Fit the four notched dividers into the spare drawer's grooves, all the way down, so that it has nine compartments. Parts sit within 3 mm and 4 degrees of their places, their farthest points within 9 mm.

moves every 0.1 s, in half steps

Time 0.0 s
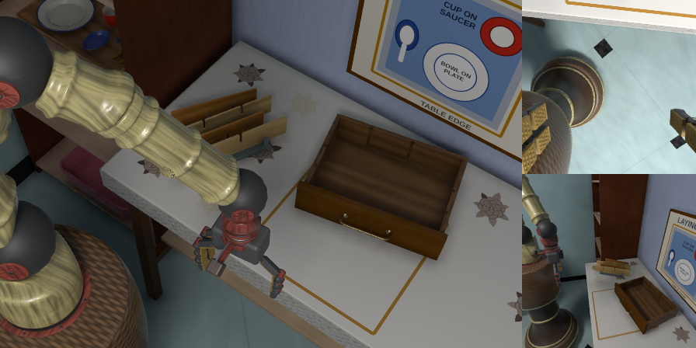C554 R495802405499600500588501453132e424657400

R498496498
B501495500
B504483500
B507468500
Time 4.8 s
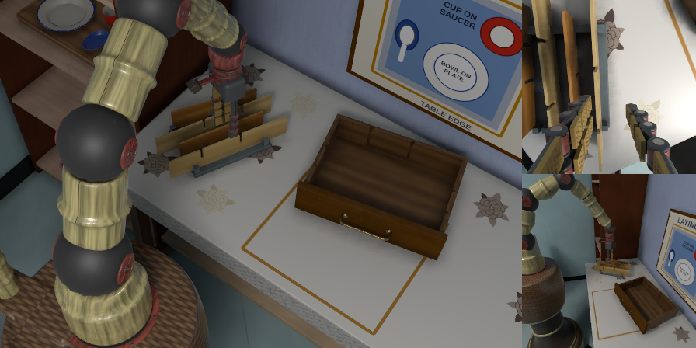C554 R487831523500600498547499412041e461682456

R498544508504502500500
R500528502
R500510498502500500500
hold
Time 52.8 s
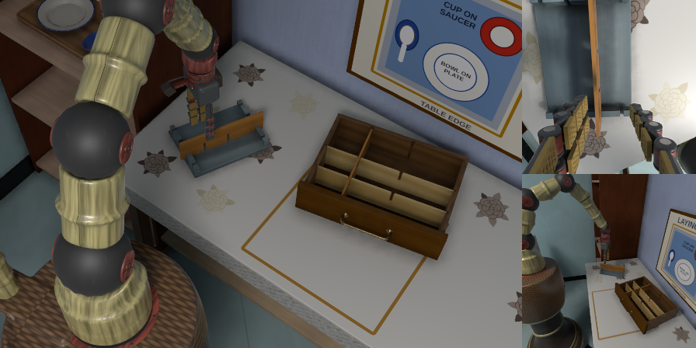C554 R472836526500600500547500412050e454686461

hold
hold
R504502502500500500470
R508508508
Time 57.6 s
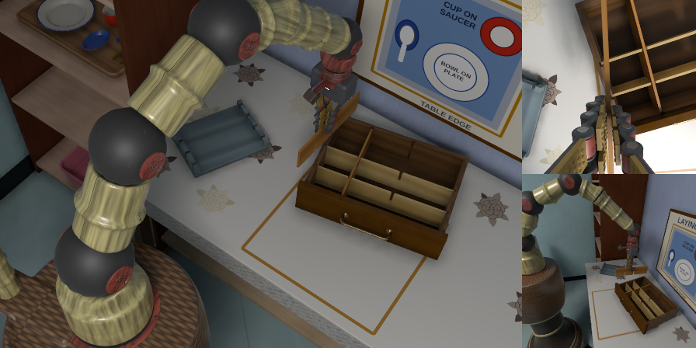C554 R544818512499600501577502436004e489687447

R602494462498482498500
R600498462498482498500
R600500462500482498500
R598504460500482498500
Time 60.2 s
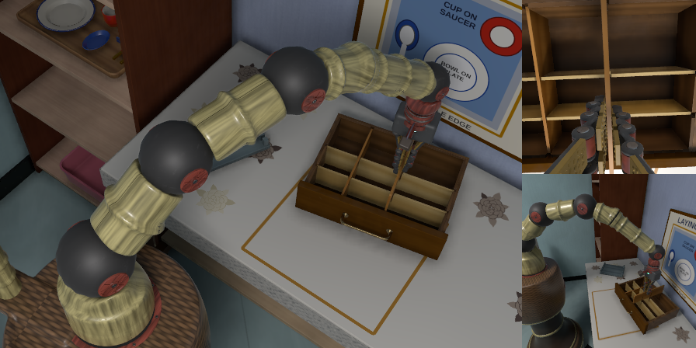C554 R590833497500600500591500459004e515710445

R498512498
R498512498
R498516498
R496524498
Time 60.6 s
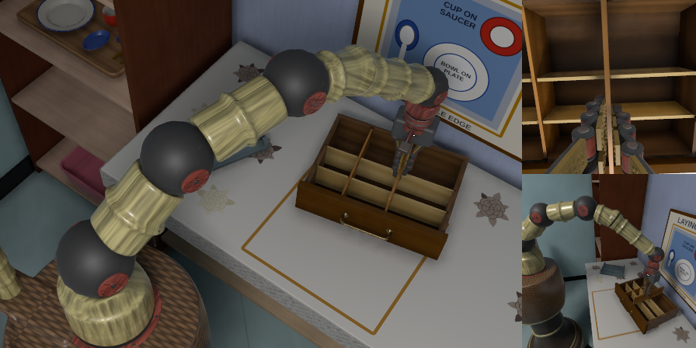C554 R590837496500600500591500459004e516712445

R496536500498500500500
R496544500
R496552500
R494554498
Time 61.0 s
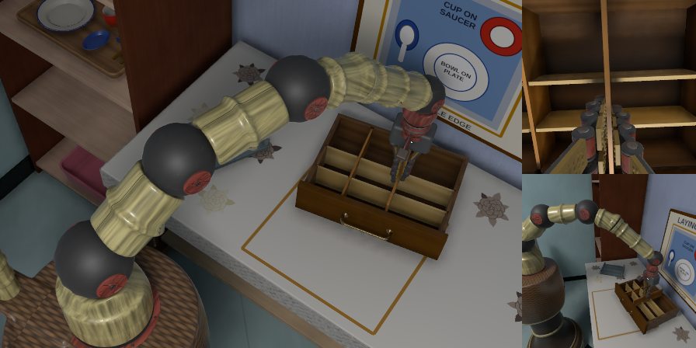C554 R590844497500600500591500459004e517716446

R494552498
R496546498
R496538498
R494530498
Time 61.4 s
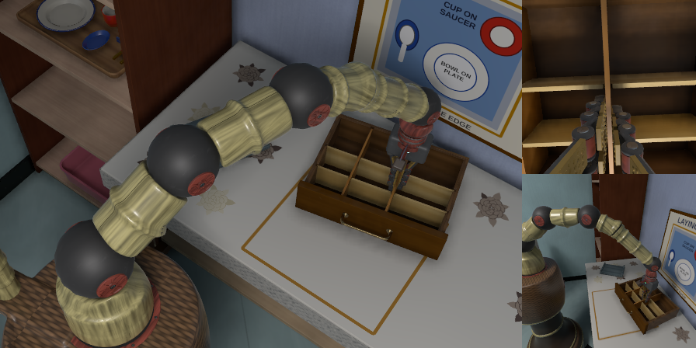C554 R590852496500600500591500459004e519722447

R494518498
hold
hold
R496508498
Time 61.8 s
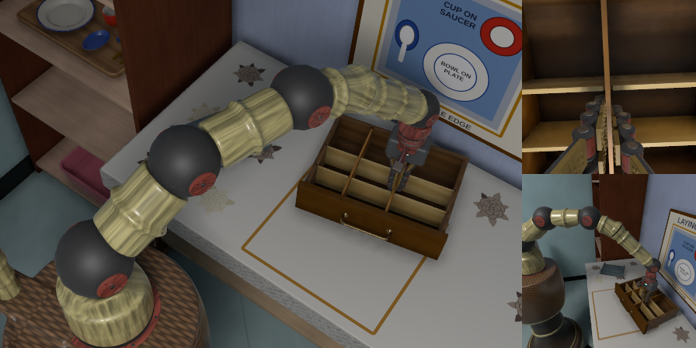C554 R590853496500600500591500459004e519722448

R496510500
R496514500496500500500
R496514500
hold
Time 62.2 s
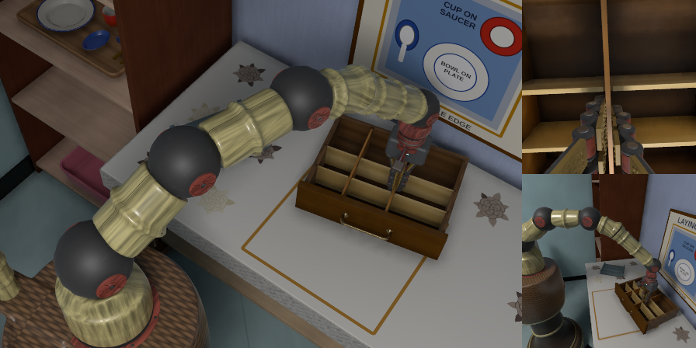C554 R590854497500600499591500459004e519723448

hold
R496516500
R496518500
R496522500
hold
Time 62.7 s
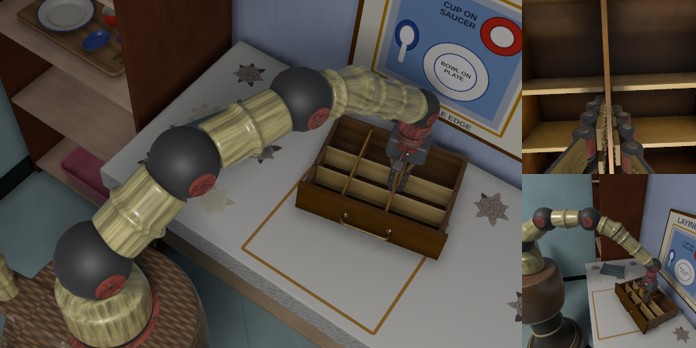C554 R590854497500600499591500459004e519724448

R496524500
hold
hold
R496512500498500500512
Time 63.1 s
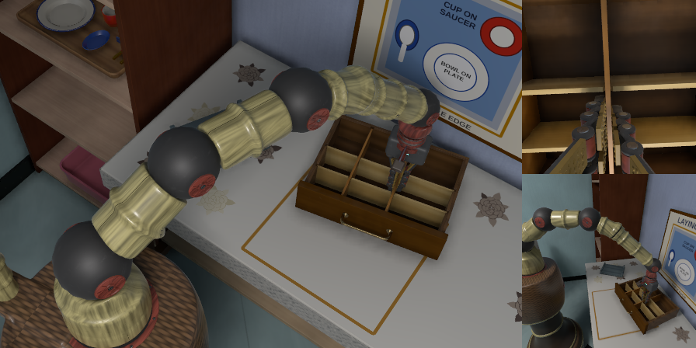C554 R590854497500600499591500459004e520725448

R496500500498500500516
R496498500
hold
hold
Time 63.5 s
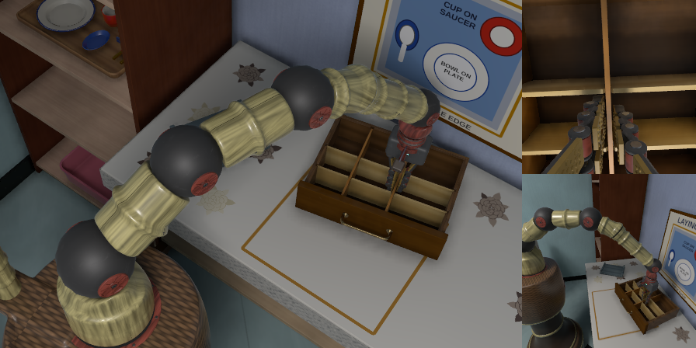C554 R590855497500600498591500459013e519724448

hold
hold
hold
hold
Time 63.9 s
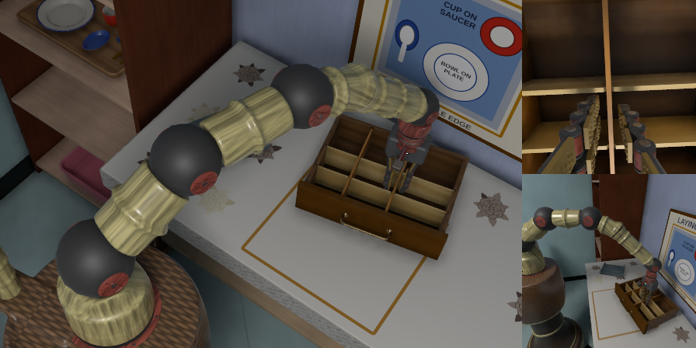C554 R590854497500600498591499459022e519723448

hold
hold
hold
R496486498
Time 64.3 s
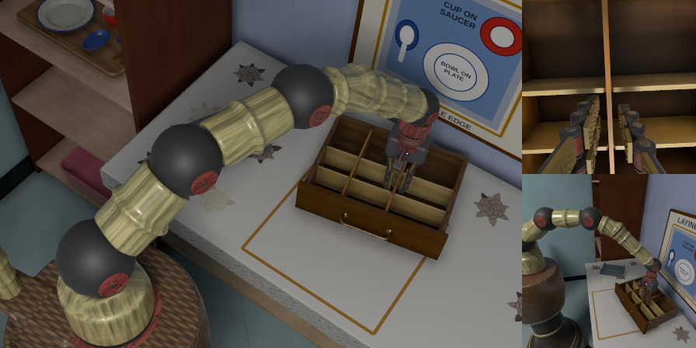C554 R590854497500600498591499459022e519723448

R498474498500500500540
R498452498500500500540
R496434496500500500540
R496412498500500500540
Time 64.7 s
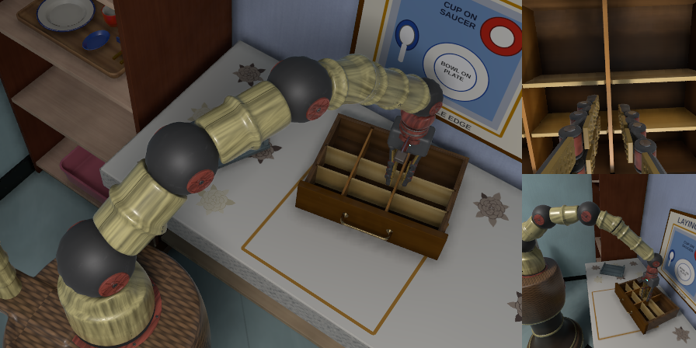C554 R590844497500600498591499459025e517717447

R498402498500500500540
R498398498500500500540
R498406498500500500540
R496426498500500500536
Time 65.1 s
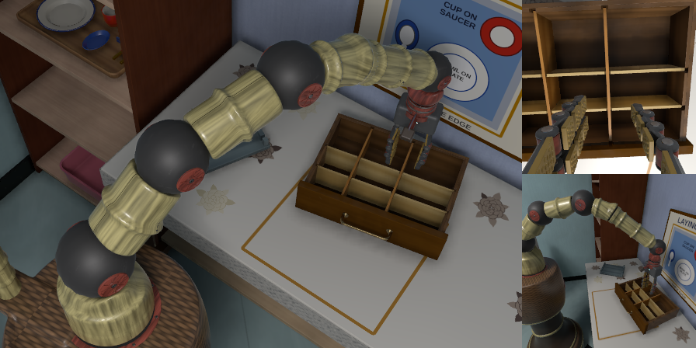C554 R590824496501600499591499459057e513706444

R496452498
R498476500
hold
R496496498
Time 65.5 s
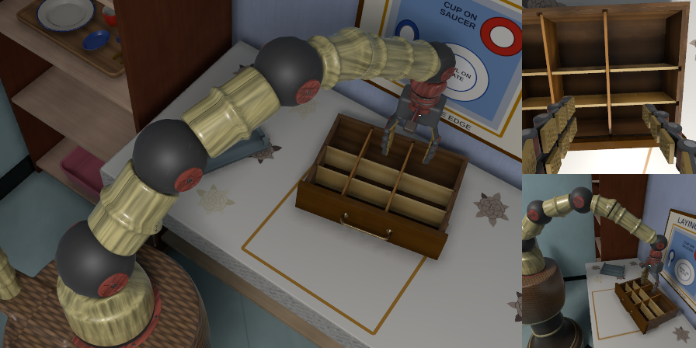C554 R590820497500600498591499459080e512703443

hold
hold
hold
hold
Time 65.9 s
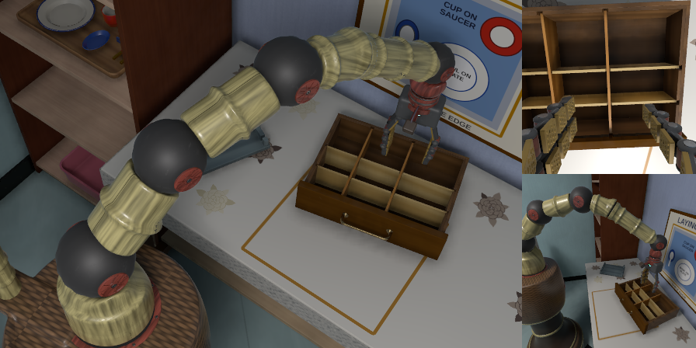C554 R590820496500600498591499459080e512703443

hold
hold
hold
hold
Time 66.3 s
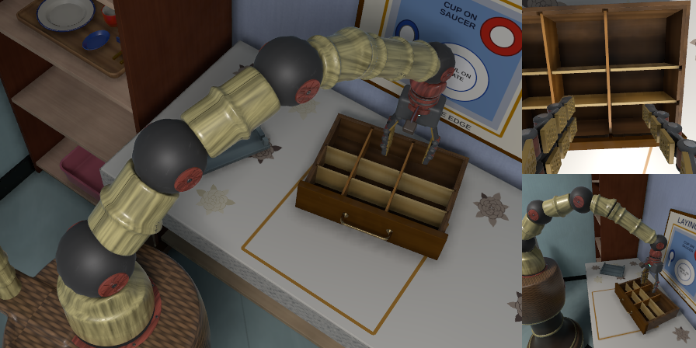C554 R590820496500600498591499459080e512703443

hold
hold
hold
hold
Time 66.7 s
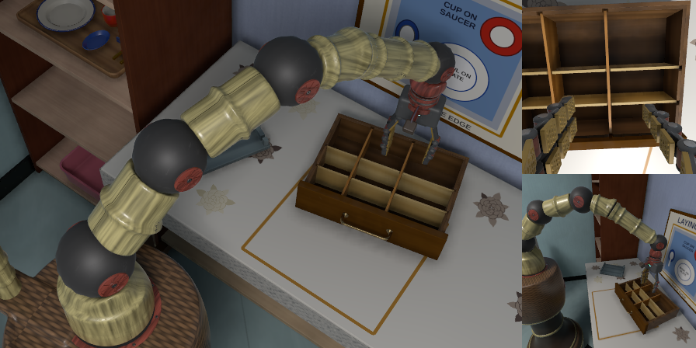C554 R590820496500600498591499459080e512703443

done
